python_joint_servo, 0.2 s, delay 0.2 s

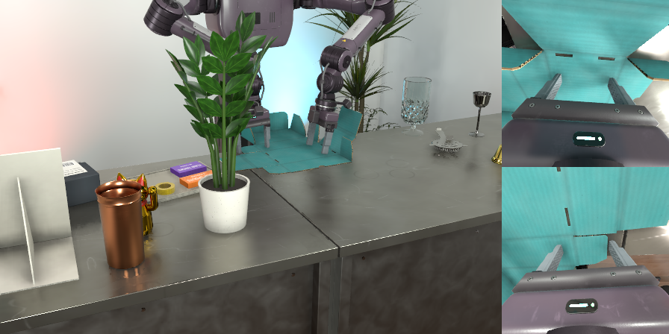R joints 85 36 -121 112 -56 -15 -19, 366 -126 15, 0 6 -100, 1 -100 -6, 89. L joints 83 27 -114 92 -53 -3 65, 458 61 20, 0 -19 -98, 100 1 0, 90. Torso joints 872. Base. Camera 1971 -788 603, -87 35 -36, 38 92 -1
right.servo_j([1.488, 0.627, -2.106, 1.947, -0.985, -0.255, -0.332])
right.gripper.move(0.089)
left.servo_j([1.457, 0.468, -1.998, 1.608, -0.920, -0.045, 1.128])
left.gripper.move(0.090)
torso.move(0.872)
base.move(0.000, 0.000, 0.000)

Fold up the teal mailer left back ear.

right.servo_j([1.496, 0.617, -2.130, 1.936, -0.961, -0.248, -0.332])
left.servo_j([1.451, 0.449, -2.031, 1.581, -0.885, -0.038, 1.121])
torso.move(0.871)
